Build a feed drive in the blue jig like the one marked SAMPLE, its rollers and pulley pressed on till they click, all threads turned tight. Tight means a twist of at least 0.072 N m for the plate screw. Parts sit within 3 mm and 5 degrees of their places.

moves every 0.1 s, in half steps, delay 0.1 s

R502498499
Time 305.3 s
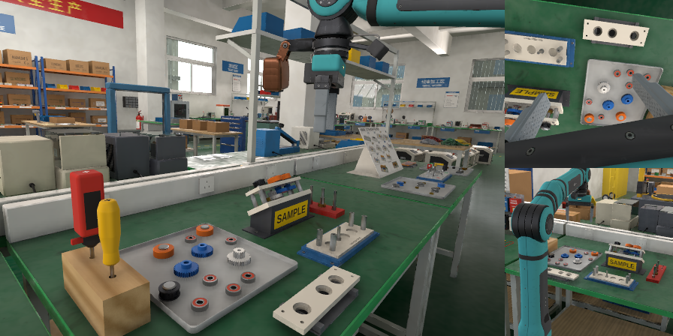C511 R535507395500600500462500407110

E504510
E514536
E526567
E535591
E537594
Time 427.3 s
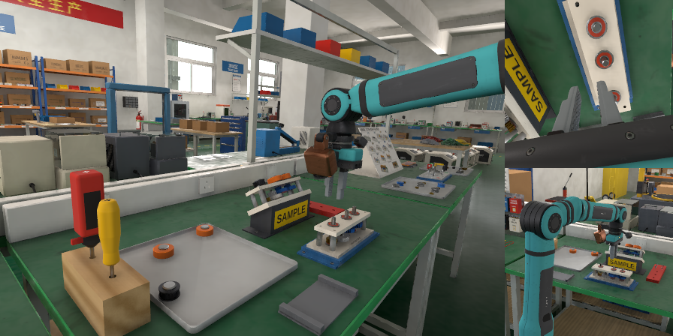C511 R556552446500600499568500427023

R510496627501512499500
R504494627503512500500
R496496626503514500500
R490496624503514500500
R484500626500512500500
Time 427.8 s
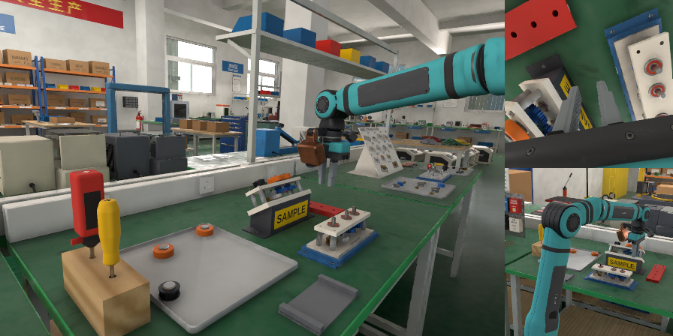C511 R557552476500600500560500420023

R479502624500512500500
R472504623500512500500
R467506621503512500500
R463512617503512499500
R458522613503512499500
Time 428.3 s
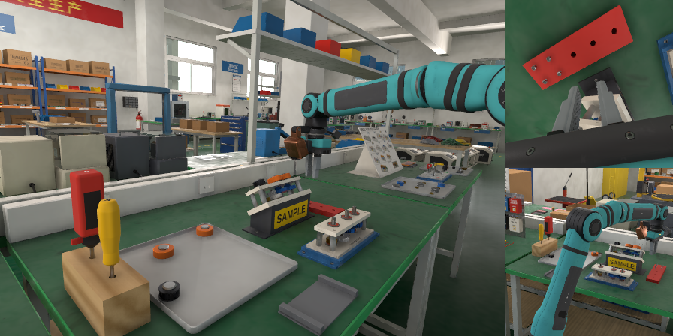C511 R551553502500600499553499415023

R460542600502510501500
R466568578502508501500
R477576549502506501500
R487564525
R494540508
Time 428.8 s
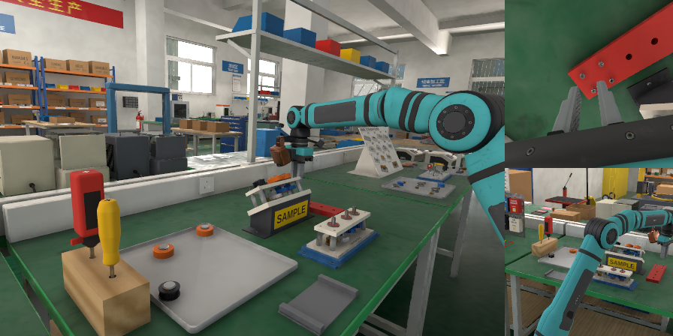C511 R543566522500600499547500412023

R499518502
hold
hold
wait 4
R500494496
hold
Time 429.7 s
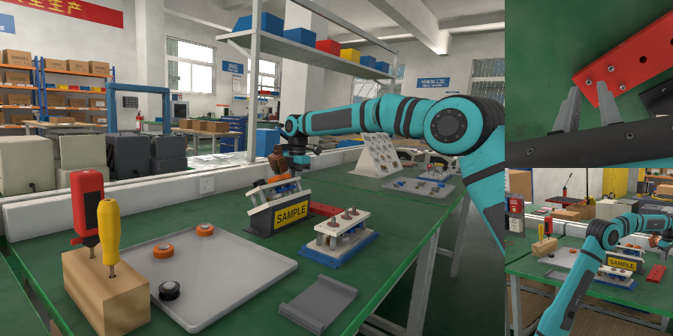C511 R543570523500600500547500412023

hold
hold
R500512500
R500526500
R501534498
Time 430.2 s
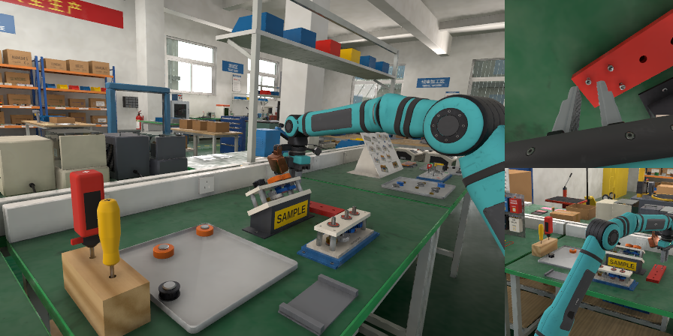C511 R542572523500600500547500412023

R502530496
R502520496
R501512498
hold
hold
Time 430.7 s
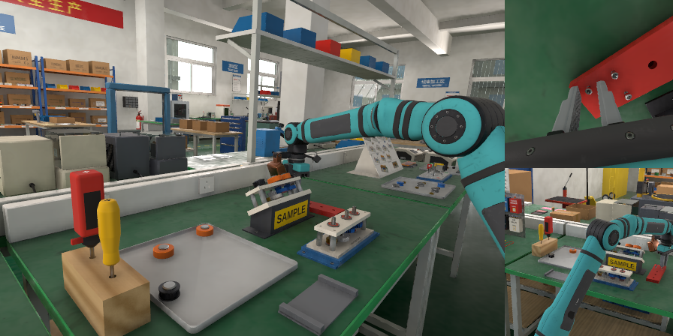C511 R542578523500600500547500412023

R501496498500500500477
hold
hold
hold
R501494498
R499484497
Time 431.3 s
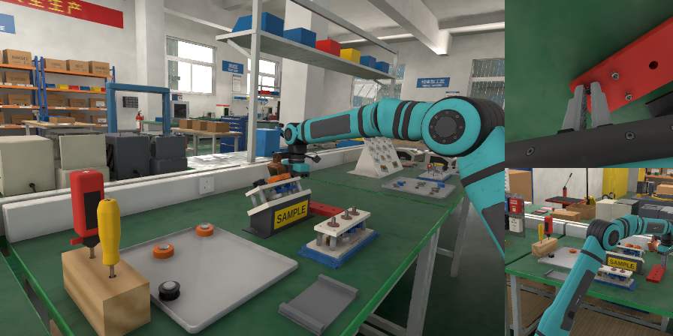C511 R542578523500600500547500412008

R500468496
R503442495
R504420493
R508402484500498500500
R513400471500496500500
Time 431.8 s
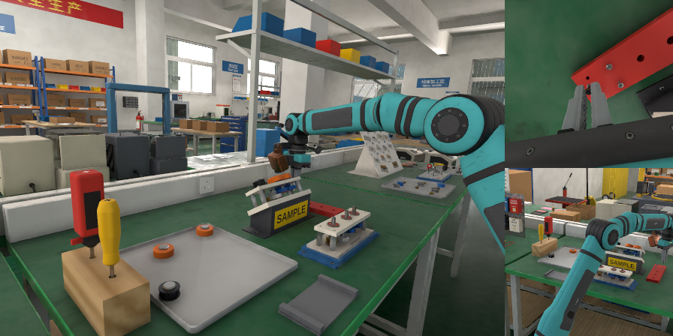C511 R543562521500600500548500412008

R526420443500492500500
R538450418500488500500
R548476398500486500500
R552488389500484500500
R553496385500484500500
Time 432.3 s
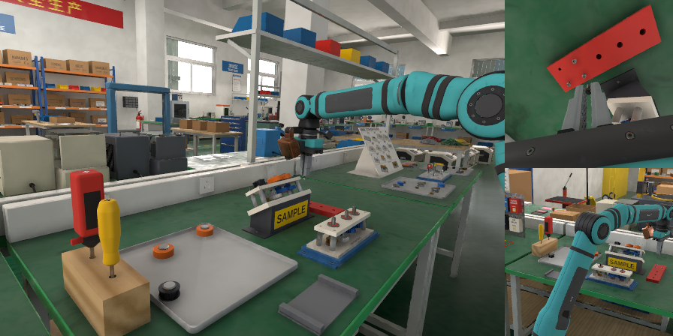C511 R551554503500600500555500417008

R554498382500484500500
R556500383498484499500
R554502383498484499500
R554504385498484499500
R554504384500484500500
